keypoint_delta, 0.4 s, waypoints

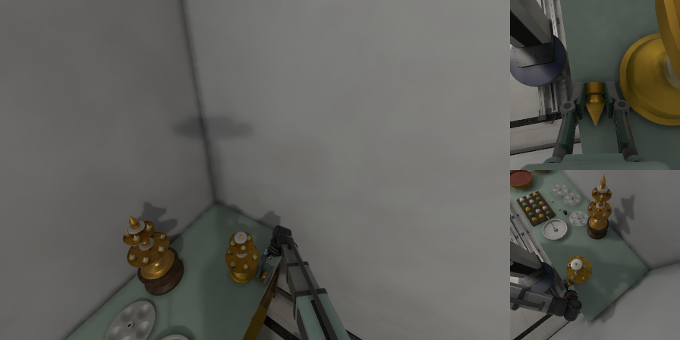R 38 886 397, -41 77 -50, -77 0 64, 26. Base. Camera 909, 0 56 83, 100 0 0

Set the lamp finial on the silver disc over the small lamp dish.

R496444486480499517521499483 B500500500
